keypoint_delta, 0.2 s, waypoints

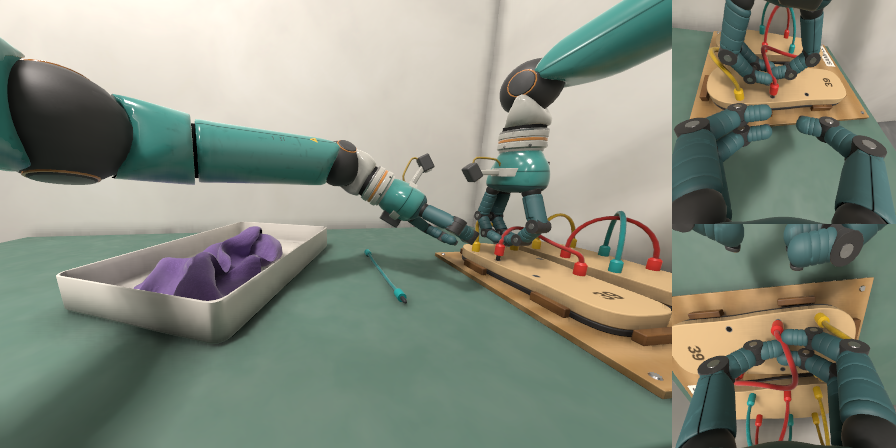R 281 109 363, 0 100 1, -8 -1 100, 0, tips 0 -8 130, 12 6 131, -12 0 129. L 205 96 349, 85 50 -16, -9 -15 -98, 24, tips 0 21 130, 12 -20 131, -12 -20 131. Base. Camera 161, 0 20 98, 100 0 0

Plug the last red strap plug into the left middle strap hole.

R501494501498500500498500500t500508495i500492496m500497498 L500500500500499496500501504t500500500i500500500m500500500 B500500500
